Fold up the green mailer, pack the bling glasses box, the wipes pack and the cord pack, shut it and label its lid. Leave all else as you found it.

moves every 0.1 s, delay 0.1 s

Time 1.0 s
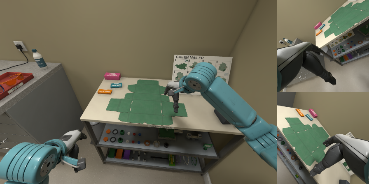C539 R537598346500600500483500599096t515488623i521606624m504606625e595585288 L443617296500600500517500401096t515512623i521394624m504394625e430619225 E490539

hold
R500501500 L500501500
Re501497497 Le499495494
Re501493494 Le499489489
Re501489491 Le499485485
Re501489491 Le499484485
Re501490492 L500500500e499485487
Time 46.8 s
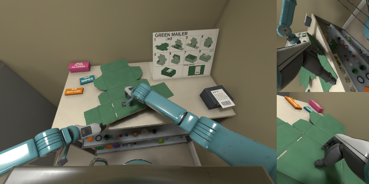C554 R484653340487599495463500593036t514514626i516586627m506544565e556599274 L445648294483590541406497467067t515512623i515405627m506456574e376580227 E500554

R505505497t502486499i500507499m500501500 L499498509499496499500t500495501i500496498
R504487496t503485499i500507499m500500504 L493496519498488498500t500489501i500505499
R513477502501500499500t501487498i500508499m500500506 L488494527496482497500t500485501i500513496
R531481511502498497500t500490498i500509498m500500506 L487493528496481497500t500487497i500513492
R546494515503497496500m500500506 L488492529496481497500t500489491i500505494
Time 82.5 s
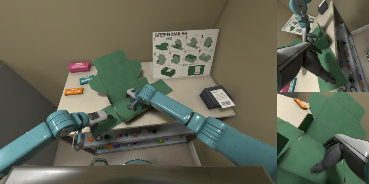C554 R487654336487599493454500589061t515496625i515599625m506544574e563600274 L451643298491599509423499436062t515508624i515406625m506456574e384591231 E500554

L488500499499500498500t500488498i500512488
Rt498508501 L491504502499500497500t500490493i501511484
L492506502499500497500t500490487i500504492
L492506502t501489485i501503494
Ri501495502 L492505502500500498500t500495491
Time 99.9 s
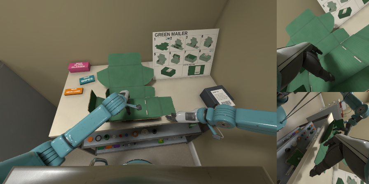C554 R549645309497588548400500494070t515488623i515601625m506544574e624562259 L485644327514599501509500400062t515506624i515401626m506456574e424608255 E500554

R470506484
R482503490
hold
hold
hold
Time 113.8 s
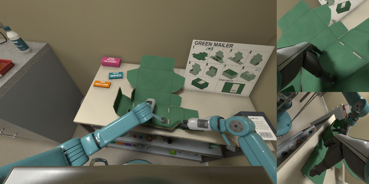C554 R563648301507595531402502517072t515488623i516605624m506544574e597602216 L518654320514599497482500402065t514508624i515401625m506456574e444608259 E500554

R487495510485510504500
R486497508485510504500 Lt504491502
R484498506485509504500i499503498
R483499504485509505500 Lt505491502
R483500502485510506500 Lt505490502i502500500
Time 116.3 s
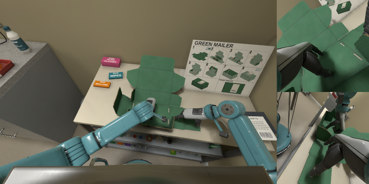C554 R562649304503600499408504540072t516488623i516606624m506544574e594605229 L518653321514599497483499402047t514493626i515407627m506455564e445608259 E500554

R511505507486512504500 Lt501509499i500496499m500501505
R512504507486513504500 Lt501510499
R512502507485513503500 Lm500500503
R511500508485513503500 Lt501513498i500497500m500500506
R511499508486513503500 Lt501516497
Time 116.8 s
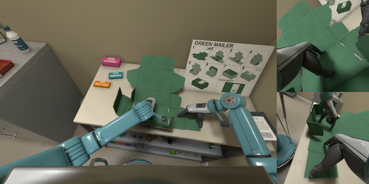C554 R567650307493596473419511558072t516488623i516606624m506544574e594605238 L518653321514599497483499402050t515494626i515402626m506457571e445607259 E500554

R512499508486512503500 Lt501518497
R512499508486512503500 Lt501516497
R512499509486513503500 Lt500512497
R511499510486513503500 Li500502500
R509499512486512503500 Lt499503499
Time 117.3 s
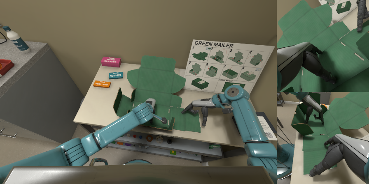C554 R573649310479585452433523571072t516488623i516606624m506544574e594603248 L518654321514599498483501401069t516512623i515400626m506456574e444608258 E500554

R506499514486512503500 Lt499501499i500502499
R504499516486512503500 Lt499499500i500501499
R502500516486512503500 Lt498497500i499501498
R501500517486513503500 Lt498495501i499499498
R501500517486513503500 Lt498494501i499498497
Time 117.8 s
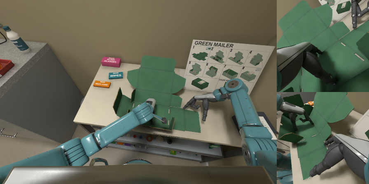C554 R574647318462569439448539576072t516488623i516606624m506544574e592598261 L518654320514599498483501401070t516512622i515399624m506456574e444608259 E500554

R502500518486513503500 Lt499493501
R499500517487512503500 Lt499493502
R486501515491508502500 Lt499492502i500502501
R474502510495504501500 Li500503502
R479500500500501500500 Lt499490502i501504502
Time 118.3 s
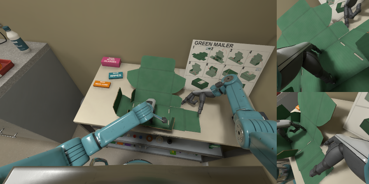C554 R569647325448554434459552575072t516488623i516606624m506544574e588593272 L518654320514599497483499402069t515510623i515398623m506456574e444608259 E500554

R492498492503498501500 Lt499490502i501504502
R500498489507493502500 Lt498489502i500505502
R501498490511489503500 Lt498488502i500506502
R500498492513488503500 Lt498487502i500506502
R499498493513488503500 Lt498486502i500507502
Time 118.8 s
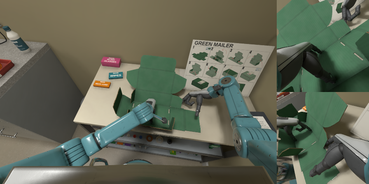C554 R567646321454562436448539576072t516488623i515606624m506544574e589598265 L518654320514599497483500401068t515510623i515398624m506456574e444608259 E500554

R498498495514488502500 Lt498485503
R497498496514488502500 Li501508503
R496498496514488501500 Lt499484503i501509503
R496499497514488500500 Lt499483503
R496499498513488500500 Li501509502
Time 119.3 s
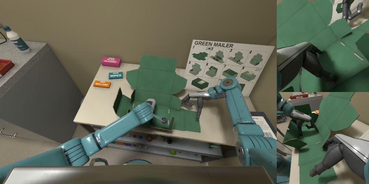C554 R566645318466577446431519570072t516488623i515606624m506544574e589601260 L518654320514599497483500401067t515509624i515399625m506456574e444608259 E500554

R497499499513488500500 Lt499482503
R497499500513488500500 Lt498481502
R497500501513487499500 Lt498481502i500509501
R496500501513487498500
R495499502513488498500 Li500509501
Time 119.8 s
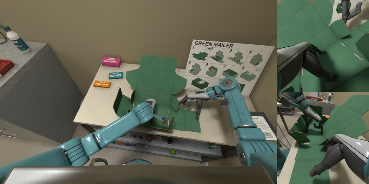C554 R564645319478589460417505556072t516488623i515605624m506544574e590602257 L518654320514599497483500401062t515506624i515401625m506456574e444608259 E500554

R492498502513488497500
R489497502512488495500
R485497502512488494500i502502499
R485497503512490495500 Li501506502
R490499503508494497500 Lt498487502
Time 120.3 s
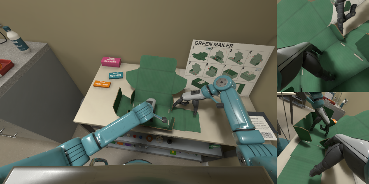C554 R559644320493597478407502538071t516488623i516604624m506544574e589603255 L518654320514599497483499401059t515503624i515403626m506456574e444608259 E500554

Ri501503499 Lt498488502i501505502
Ri500503499
R500501501i500501499 Lt498489501i500504500
Ri500499500 Lt498490501i500503500
Ri500498500 Li500502500
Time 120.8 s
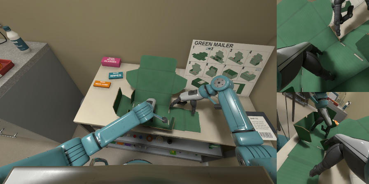C554 R558644320494598481407502536071t516488623i516604623m506544574e589603254 L518654320514599497483499401058t515503625i515403626m506456574e445608259 E500554

R500501502i500497501 Lt498491501
R500502502i500496501
Ri499495502 Lt499492501i501501500
Ri499495502
Ri499495501 Lt499493501
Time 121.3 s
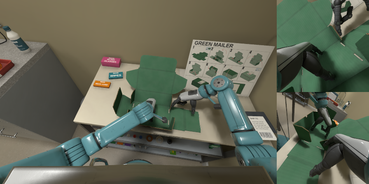C554 R558644321494598481407502536068t516488623i516597626m506544574e589603255 L518654320514599497483499401059t515503625i515403626m506456574e444608259 E500554

Lt498494501i501500500
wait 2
Lt498495500i500499500
Ri501501500
Lt498496500i500498500
hold
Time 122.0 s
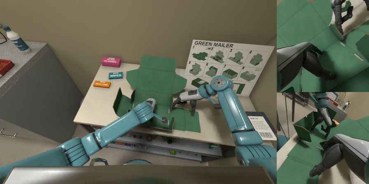C554 R558644321494598481407502536066t515488623i516594626m506544574e589603255 L518654320514599497483499401059t515503624i515403626m506456574e444608259 E500554

Lt498497501i500498500
Li500498500
Li500498500
Lt498498500
Li500498499
hold
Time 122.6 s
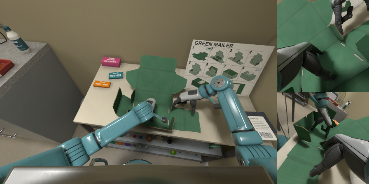C554 R558644321494598481407502536066t515488623i516594626m506544574e589603255 L518654320514599497483499401060t515504625i515403626m506456574e445608259 E500554

Lt498498500
Lt498498500i500496498
Li500496497
Lt498498500
R500500501500499500500
R496501501504497499500e496503497 Li500498498
R489501501510493497500 Lt499497501i500500501
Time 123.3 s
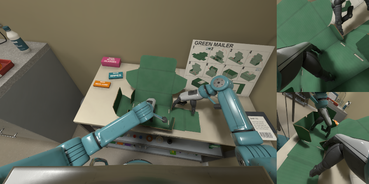C554 R558644321495598481406502535066t515488623i516594626m506544574e588604254 L518654320514599496483499401062t515505624i515400624m506456574e445608259 E500554

R485503503513491496500i499500500
R485504507514490496500 Li500501502
R486508512512491496500 Lt499497501i500502501
R485511516510493497500 Li500502501
R488511516507496499500i500502500
